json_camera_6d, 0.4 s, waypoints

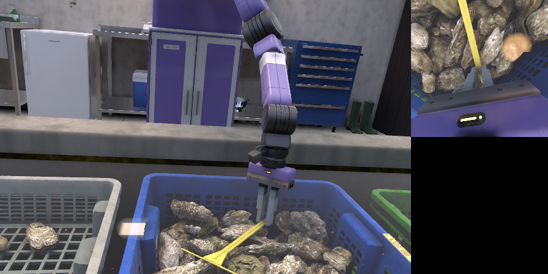R 154 213 806, -11 98 15, -83 -17 53, 14. Camera 949, 9 -94 -32
{"arm": {"position": [0.154, 0.213, 0.806], "rotation": [-0.550, 0.070, -0.832, -0.829, -0.171, 0.533], "gripper": 0.014}}

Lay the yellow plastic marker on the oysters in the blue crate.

{"arm": {"position": [0.155, 0.213, 0.806], "rotation": [-0.551, 0.074, -0.831, -0.829, -0.164, 0.535], "gripper": 0.034}}
